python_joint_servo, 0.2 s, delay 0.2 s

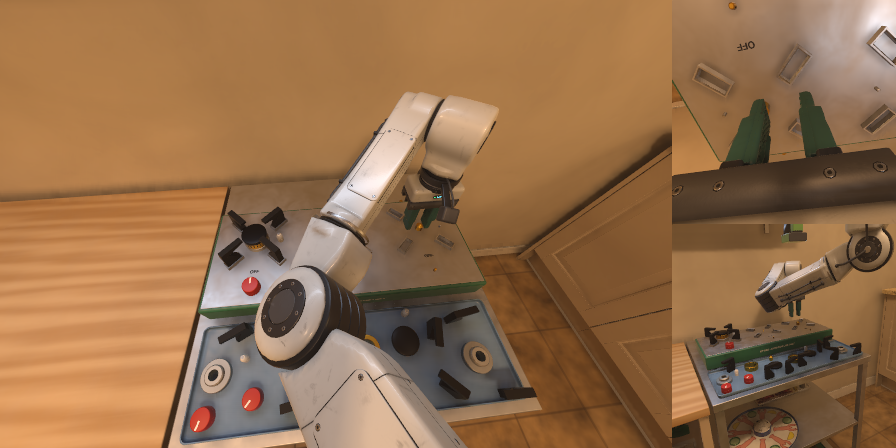R joints 128 -64 -111 86 -61 -107 140, 846 80 921, 0 0 -100, -27 96 0, 31. Torso joints 417. Base. Head 10 54. Camera 514 208 1328, 58 10 -81, 17 -98 0
arm.servo_j([2.242, -1.119, -1.937, 1.496, -1.070, -1.864, 2.435])
arm.gripper.move(0.031)
torso.move(0.417)
base.move(0.000, 0.000, 0.000)
head.move(0.175, 0.941)

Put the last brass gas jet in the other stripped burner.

arm.servo_j([2.065, -1.009, -2.003, 1.703, -1.015, -2.009, 1.736])
